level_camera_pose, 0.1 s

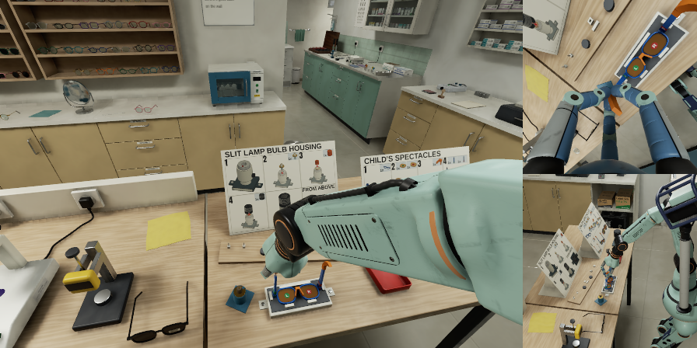R 36 504 353, -12 93 36, 19 37 -91, 1, tips 0 -7 145, 9 4 146, -9 4 146. Base. Camera 659, 0 56 83, 100 0 0
R509626338488593536519537409001t500500500i500500500m500500500 B500500500

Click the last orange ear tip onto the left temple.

R509627338488593536519538409003t500510494i479493487m520492487
